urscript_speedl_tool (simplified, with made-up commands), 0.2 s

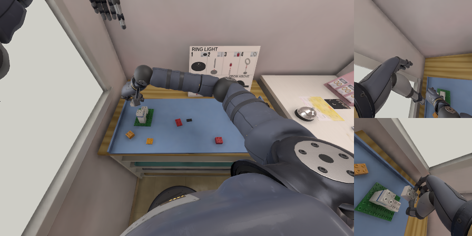R -222 448 451, 3 95 31, -99 0 11, 16, tips 17 25 107, 18 67 108, 6 45 63, -10 43 56, -22 42 51. L -198 118 493, 0 100 0, 56 0 -83, 96, tips 15 12 123, 21 -106 124, 4 -106 125, -13 -107 122, -28 -104 102. Head -24 53. Camera 1429, 0 80 60, 100 0 0

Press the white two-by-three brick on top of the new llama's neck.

right: speedl(in_tool([0.122, -0.084, -0.050, -0.07, 0.00, -0.18]), a=5)
right: rq_move(251)
right: set_thumb([0.000, 0.000, 0.000])
right: set_index([0.000, 0.000, 0.000])
right: set_middle([0.000, 0.000, 0.000])
right: set_ring([0.000, 0.000, 0.000])
right: set_little([0.000, 0.000, 0.000])
left: speedl(in_tool([0.000, 0.000, 0.000, 0.00, 0.00, 0.00]), a=5)
left: rq_move(0)
left: set_thumb([0.000, 0.000, 0.000])
left: set_index([0.000, 0.000, 0.000])
left: set_middle([0.000, 0.000, 0.000])
left: set_ring([0.000, 0.000, 0.000])
left: set_little([0.000, 0.000, 0.000])
set_head([0.00, 0.00])
